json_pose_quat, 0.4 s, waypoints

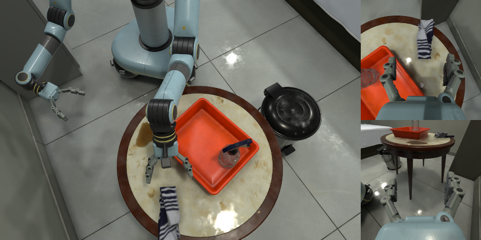R 606 -120 503, 19 96 -20, 98 -17 7, 104. L 800 353 627, 58 20 -79, 33 -94 0, 104. Camera 905 452 1397, -36 -14 -92, -26 96 -5
{"right": {"position": [0.606, -0.120, 0.503], "rotation": [0.385, -0.579, -0.514, -0.502], "gripper": 0.104}, "left": {"position": [0.800, 0.353, 0.627], "rotation": [0.053, -0.933, -0.159, -0.318], "gripper": 0.104}}

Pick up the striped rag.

{"right": {"position": [0.606, -0.120, 0.500], "rotation": [0.384, -0.576, -0.514, -0.506]}, "left": {"position": [0.801, 0.354, 0.627], "rotation": [0.053, -0.932, -0.159, -0.320]}}
